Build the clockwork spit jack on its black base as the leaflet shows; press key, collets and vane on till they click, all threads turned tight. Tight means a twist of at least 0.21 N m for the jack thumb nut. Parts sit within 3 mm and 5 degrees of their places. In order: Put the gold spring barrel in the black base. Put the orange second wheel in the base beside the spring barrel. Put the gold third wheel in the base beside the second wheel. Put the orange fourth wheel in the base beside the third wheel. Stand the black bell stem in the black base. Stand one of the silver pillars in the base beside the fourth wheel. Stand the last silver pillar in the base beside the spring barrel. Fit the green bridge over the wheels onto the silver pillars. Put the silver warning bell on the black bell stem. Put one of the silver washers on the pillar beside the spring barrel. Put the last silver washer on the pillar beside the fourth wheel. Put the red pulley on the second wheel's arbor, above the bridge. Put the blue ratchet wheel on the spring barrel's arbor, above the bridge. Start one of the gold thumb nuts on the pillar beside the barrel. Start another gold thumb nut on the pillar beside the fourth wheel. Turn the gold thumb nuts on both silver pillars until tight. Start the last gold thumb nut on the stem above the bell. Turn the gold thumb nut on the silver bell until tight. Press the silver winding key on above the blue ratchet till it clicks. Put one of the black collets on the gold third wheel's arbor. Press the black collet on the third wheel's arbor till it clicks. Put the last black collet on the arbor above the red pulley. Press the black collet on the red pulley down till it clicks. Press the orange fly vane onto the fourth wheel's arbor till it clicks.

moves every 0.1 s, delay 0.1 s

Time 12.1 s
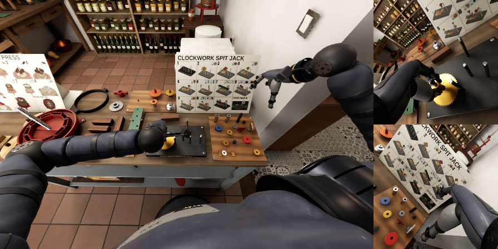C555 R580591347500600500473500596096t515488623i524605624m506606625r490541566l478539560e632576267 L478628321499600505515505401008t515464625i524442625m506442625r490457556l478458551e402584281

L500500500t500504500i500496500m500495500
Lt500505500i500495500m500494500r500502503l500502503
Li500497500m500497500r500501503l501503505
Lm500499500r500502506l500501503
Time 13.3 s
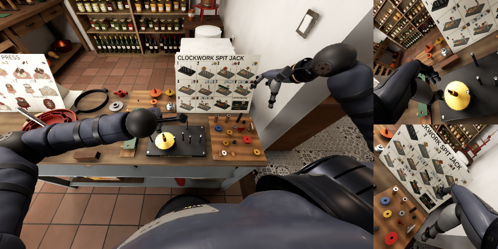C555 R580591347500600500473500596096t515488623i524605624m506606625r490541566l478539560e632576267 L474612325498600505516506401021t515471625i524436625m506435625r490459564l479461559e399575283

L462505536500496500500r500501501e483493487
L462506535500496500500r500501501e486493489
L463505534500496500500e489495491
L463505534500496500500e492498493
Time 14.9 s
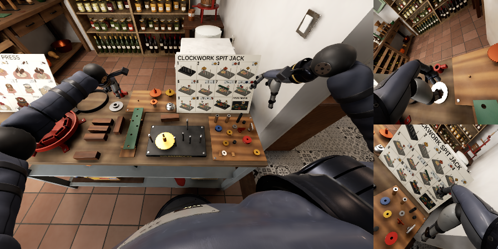C555 R580591347500600500473500596096t515488623i524605624m506606625r490541566l478539560e632576267 L411620385499600503538503408021t515471625i524436625m506435625r490460566l479461560e398570283

L497500503500499500500
L501500500
hold
B500500499
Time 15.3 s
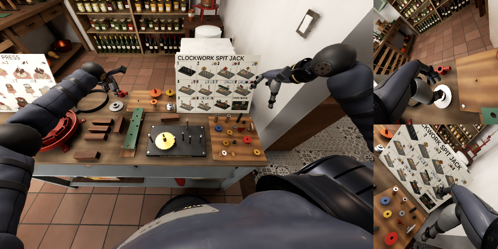C555 R580591347500600500473500596096t515488623i524605624m506606625r490541566l478539560e632576267 L409621388499600503540503408021t515471625i524436625m506435625r490460566l479461560e400570285

B500500490
B500500472
R501500499 L502499501 B500500454
R503500499 L504499501 B500500442
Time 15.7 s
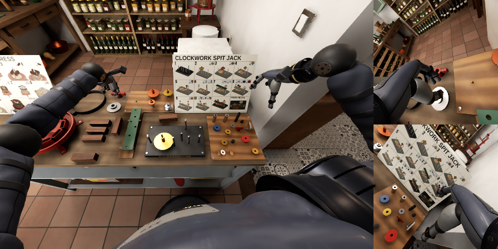C555 R581591347500600500473500596096t515488623i524605624m506606625r490541566l478539560e633576267 L409621388499600503540503408021t515471625i524436625m506435625r490460566l479461560e401570285

L504499501 B500500439
B500500444
B500500456
L497500499 B500500473
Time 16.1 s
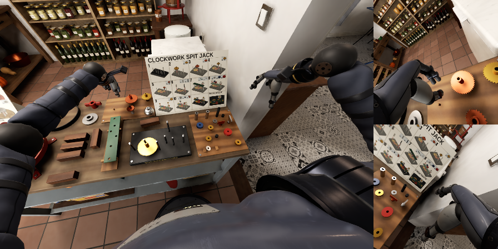C555 R580591347500600500473500596096t515488623i524605624m506606625r490541566l478539560e632576266 L410621388499600503540503408021t515471625i524436625m506435625r490460566l479461560e400570285

R498500500 L497500499
R498500501 L497500499e497496498
hold
hold
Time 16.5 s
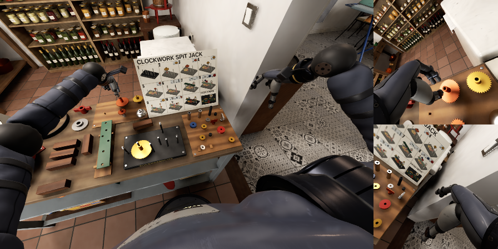C555 R580591347500600500473500596096t515488623i524605624m506606625r490541566l478539560e632576267 L409621388498600503540503408021t515471625i524436625m506435625r490460566l479461560e400569285

hold
hold
L500500500
hold
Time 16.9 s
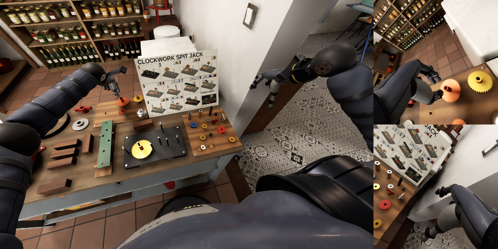C555 R580591347500600500473500596096t515488623i524605624m506606625r490541566l478539560e632576267 L409621388499600503540503408021t515471625i524436625m506435625r490460566l479461560e400569285

hold
hold
R492500503500499500500t500506501i500490501m500493500 L502501501
R482501507t500512501i500485501m500488500 L503504502500501500500
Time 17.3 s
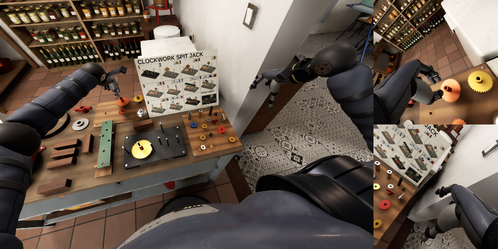C555 R580591347500600500473500596096t515488623i524605624m506606625r490541566l478539560e632576267 L409621388499600503540503408021t515471625i524436625m506435625r490460566l479461560e400569285

R471512512501498500500i500486500m500488500 L503509502
R464524516501497501500t500513500i500489500m500488500 L501512501
R464529516501497501500t500513500i500488500m500488500 L500508500
R467527515501497501500t500514500i500487500m500488500e488416533
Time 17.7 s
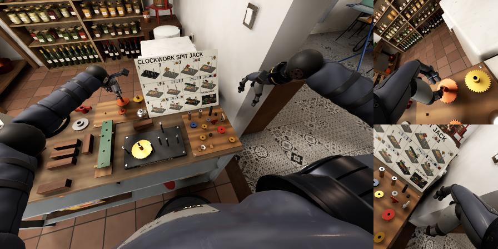C555 R567598353500600500470500595072t515503624i524587625m506591625r490541566l478539560e634562274 L410624389499600503539503408021t515471625i524436625m506435625r490460566l479461560e401571286

R466528514502497500500t500513500i500488500m500488500e475428542
R460531515501497501500t500511500i500488500m500488500e463448551
R458532517501496502500t500510500i500488500m500488500e458469552
R459532517501496501500t500509500i500490500m500488500
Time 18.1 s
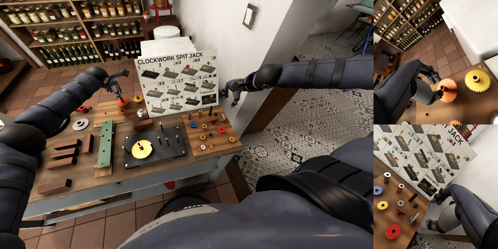C555 R552610360500600502465498594041t515518624i524572626m506576625r490541566l478539560e624531292 L410625389499600503539503408021t515471625i524436625m506435625r490460566l479461560e401571286

R464527514501497501500t500509500m500489500
R473520510501498502500t500508500i500497500m500495500e472501528
R484512506t500503500m500496500e481499517
R493505502501499501500t500503500
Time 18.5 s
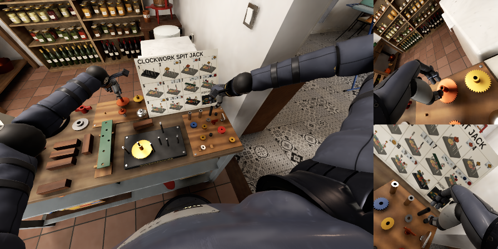C555 R539621365499600502462498592021t515528624i524564625m506565626r490541566l478539560e609528309 L410624389499600503539503408021t515471625i524436625m506435625r490460566l479461560e401571286

R498500500501499500500t500505499i499496499m500496499r500500499
Rt500502500i499500500m501500500r500499500
Ri500501500m500501500
L500503500
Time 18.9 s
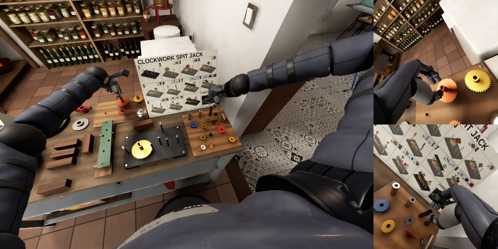C555 R538621366499600503461497592016t515531624i523562625m506562625r490540566l478539559e606528311 L410625389499600503539503408021t515471625i524436625m506435625r490460566l479461560e401571286

L500509500
L501514499
L500515499t500498500i500501500
L500511500t500494500i500505500m500504500
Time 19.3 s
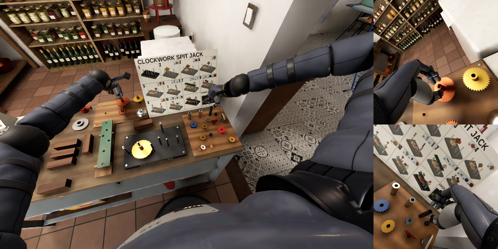C555 R538621366499600503461497592018t515530624i524564625m506564625r490540566l478539559e607528311 L410629388499600503539503408021t515471625i524436625m506435625r490460566l479461560e402573286

L500507500
L500504500t500494500i500506500m500504500
L499502500t500495500i500506500m500505500
L499501500t500500499i500506500
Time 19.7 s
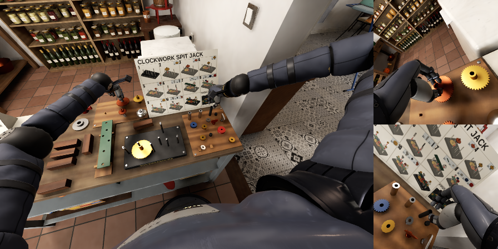C555 R538621366499600503461497592018t515530624i524564625m506564625r490540566l478539559e607528311 L410632389499600503539503408011t515465625i524441626m506439625r490460566l479461560e403574286

Lt500500499m500499500
Lt500491497i499503498m500502498l500500499
Lt501484496i498504498m500504498r500500497l501500497
Lt501486496i499503498
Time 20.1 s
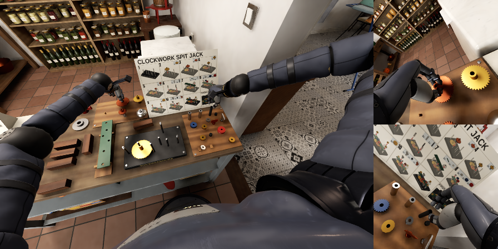C555 R538621366499600503461497592018t515530624i524564625m506564625r490540566l478539559e607528311 L410632389499600503539503408008t515465624i524444625m506440625r490460566l478461559e403574286

L500492500r500500497
R500500500 L500480500i499505498m500507497r500500497l501500497
L505468494r500500497
L513463483501498500500t501488496i499505498m499509496e481485491
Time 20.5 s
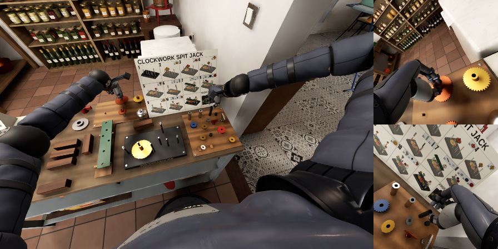C555 R538621366499600503461497592018t515530624i524564625m506564625r490540566l478539559e607528311 L410627388499600503539503408006t516462624i524444625m507439626r490460562l479461556e402573285

L521468472501496500500t501486495i499506498r500500497l500500498e478488486
L527480463500495500500t501485495m499510496l500500498e480495484
L530488459499495500500r500499497e484498486
L531490458499495500500t500486495l500499499
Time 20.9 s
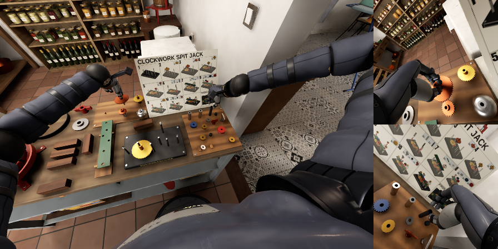C555 R538621366499600503461497592018t515530624i524564625m506564625r490540566l478539559e607528311 L420616375498600504544504410005t516462624i524446625m506439626r491460559l479461553e394569280

L531490458499495500500
L531490458499495500500
L531490458499494499500m500510495r499499499l500499499
L531490459499494499500e500500500
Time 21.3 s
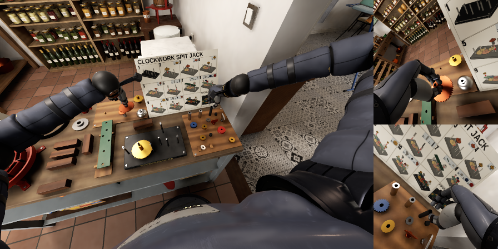C555 R538621366499600503461497592018t515530624i524564625m506564625r490540566l478539559e607528311 L432612357498600504551504414004t516462624i524446625m506439626r491459557l479460552e389569276

L531490459499495500500e504500504
L532490458499495500500r500498499l500499499e506501506
L532491458499495500500e510499510
L532490458499495500500e511488514
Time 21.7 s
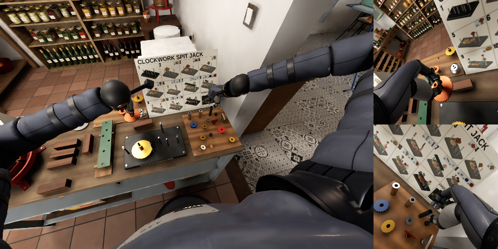C555 R538621366499600503461497592018t515530624i524564625m506564625r490540566l478539559e607528311 L445608339498600503558504418004t516462624i524446625m506439625r490458556l478459551e390570277

L532490458499494500500e514476519
L532490458499494500500e518470522
L532491459499495500500e522467523
L531491460499494500500t499487495i498504498e526460524
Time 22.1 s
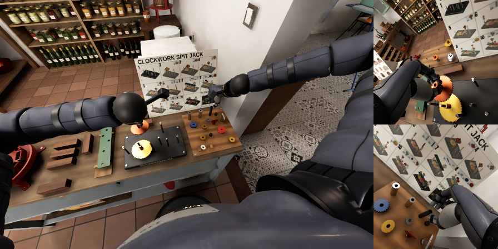C555 R538621366499600503461497592018t515530624i524564625m506564625r490540566l478539559e607528311 L458603321498600503564504423004t516462624i524446625m506439625r490457556l478458551e396562284

L523499468499495500500e524463518
L514510481e516478511
L506512491e508491505
L501506497e505498502
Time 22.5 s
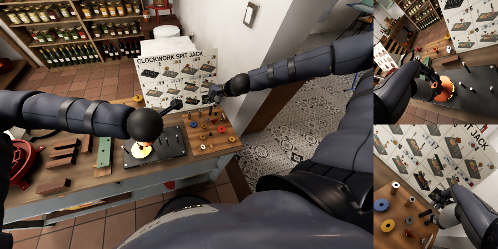C555 R538620366499600503461497592018t515530624i524564625m506564625r490540566l478539559e606527311 L466604310497600503568504427005t515462624i523446624m506439625r490457556l478458551e405547291

Le500499500
hold
hold
L501498500
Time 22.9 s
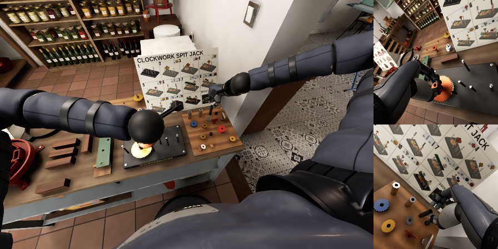C555 R538620366499600503461497592018t515530624i524564625m506564625r490540566l478539559e607527310 L467604310498600502568503427005t515462624i523446624m506439625r490457556l478458551e406546291

Lt499486495i500503499m500511495
L501500500
L503502501499500503500e508494505
L504504501499500505500e516489508
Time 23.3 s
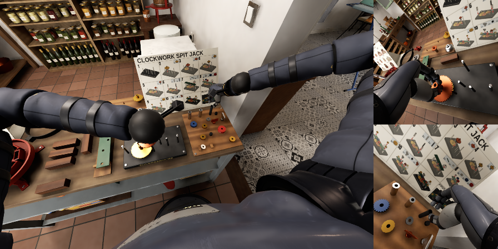C555 R538620366499600503461497592018t515530624i524564625m506564625r490540566l478539559e607527310 L467604310497600502568503427005t515462624i524446624m506439625r490457556l478458551e406547292

L503504501500500504500e513490506
L501504500e505494502
L500504499e503493501
L499503499e502492500
